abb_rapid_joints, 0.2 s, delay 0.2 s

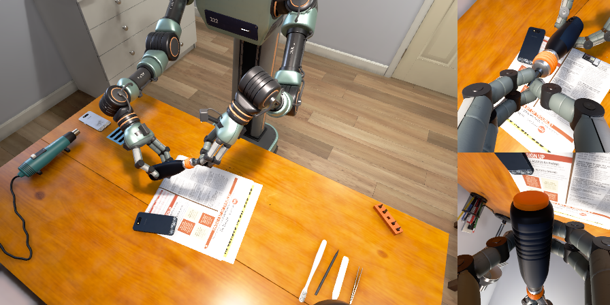R joints 59 -17 37 -137 69 -5, 717 122 134, 25 81 -54, -92 2 -40, 29, tips 0 -24 145, 12 22 146, -12 21 146. L joints 48 15 90 36 -103 48, 678 247 226, 51 -35 -79, -74 -64 -20, 0, tips 0 4 144, 12 -6 146, -12 -2 144. Torso joints 588. Camera 1020 520 799, -54 -31 -78, -52 85 2
T_ROB_R: MoveAbsJ [58.9,-16.7,36.9,-137.3,68.7,-5.0], vmax, fine, tool0;
T_ROB_R: g_MoveTo 28.9;
T_ROB_R: Set_thumb [0.0,-24.4,145.0];
T_ROB_R: Set_index [11.5,21.7,146.2];
T_ROB_R: Set_middle [-11.5,21.5,146.1];
T_ROB_L: MoveAbsJ [47.6,14.8,89.7,35.7,-103.3,47.9], vmax, fine, tool0;
T_ROB_L: g_MoveTo 0.0;
T_ROB_L: Set_thumb [0.0,3.8,143.5];
T_ROB_L: Set_index [11.5,-6.4,146.0];
T_ROB_L: Set_middle [-11.5,-2.5,144.5];
Set_torso [588.4];

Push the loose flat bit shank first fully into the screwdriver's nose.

T_ROB_R: MoveAbsJ [58.9,-16.8,37.1,-137.1,68.8,-5.0], vmax, fine, tool0;
T_ROB_R: g_MoveTo 14.0;
T_ROB_R: Set_thumb [0.0,3.7,133.6];
T_ROB_R: Set_index [11.5,0.7,139.1];
T_ROB_R: Set_middle [-11.5,-3.4,135.1];
T_ROB_L: MoveAbsJ [47.9,15.4,89.7,36.3,-103.7,48.0], vmax, fine, tool0;
T_ROB_L: Set_thumb [0.0,-5.8,138.8];
T_ROB_L: Set_index [11.5,7.2,139.2];
T_ROB_L: Set_middle [-11.5,4.0,141.4];
